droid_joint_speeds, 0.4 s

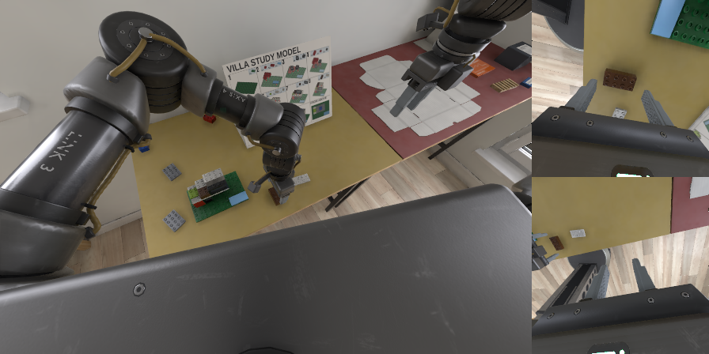R joints 147 59 -130 128 -83 28 -43, 383 -407 314, 0 1 -100, 24 -97 -1, 42. L joints 96 -21 -115 99 -62 2 -48, 345 -100 60, 0 -1 -100, 97 23 -1, 80. Torso joints 746. Camera 113 -13 622, 45 -10 -89, -21 -98 0

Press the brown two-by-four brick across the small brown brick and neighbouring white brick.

[-0.04, 0.01, -0.01, 0.01, 0.03, -0.04, 0.02, 0.62, -0.12, 0.00, -0.03, -0.07, -0.03, -0.08, -0.07, 0.28, 0.015]
